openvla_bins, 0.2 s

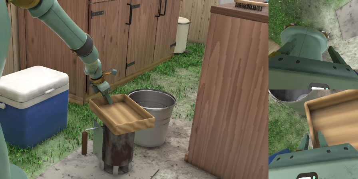R -131 53 1714, 31 77 55, 50 36 -79, 31. L -581 25 1236, -3 98 19, 96 -3 27, 110. Camera 1022, 8 -92 -38

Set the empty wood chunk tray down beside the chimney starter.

128 127 127 128 128 128 164 128 128 128 128 128 128 255
